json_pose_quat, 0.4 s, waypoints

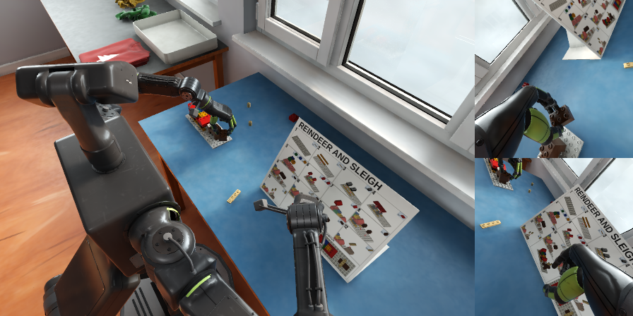R 381 -243 145, 1 -1 -100, 82 57 0, 22, tips 15 21 124, 15 72 125, 6 43 74, -10 40 66, -21 39 60. L 437 238 90, 0 -1 -100, -83 56 -1, 26, tips 14 -24 124, 23 -65 126, 6 -66 125, -10 -42 56, -22 -42 51. Base. Camera 32 -482 875, 36 55 -75, 82 -57 -2
{"right": {"position": [0.381, -0.243, 0.145], "rotation": [0.004, 0.465, 0.885, -0.002], "gripper": 0.022, "thumb": [0.015, 0.021, 0.124], "index": [0.015, 0.072, 0.125], "middle": [0.006, 0.043, 0.074], "ring": [-0.010, 0.040, 0.066], "little": [-0.021, 0.039, 0.060]}, "left": {"position": [0.437, 0.238, 0.090], "rotation": [0.003, 0.469, -0.883, 0.006], "gripper": 0.026, "thumb": [0.014, -0.024, 0.124], "index": [0.023, -0.065, 0.126], "middle": [0.006, -0.066, 0.125], "ring": [-0.010, -0.042, 0.056], "little": [-0.022, -0.042, 0.051]}, "base": [0.000, 0.000, 0.000]}

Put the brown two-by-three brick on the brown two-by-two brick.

{"right": {"thumb": [0.015, 0.022, 0.124], "little": [-0.021, 0.039, 0.059]}, "left": {"position": [0.439, 0.265, 0.099], "rotation": [0.006, 0.588, -0.809, 0.009], "gripper": 0.011, "thumb": [0.017, -0.050, 0.116], "index": [0.022, -0.052, 0.121], "middle": [0.006, -0.055, 0.120], "ring": [-0.011, -0.042, 0.056], "little": [-0.021, -0.041, 0.052]}}
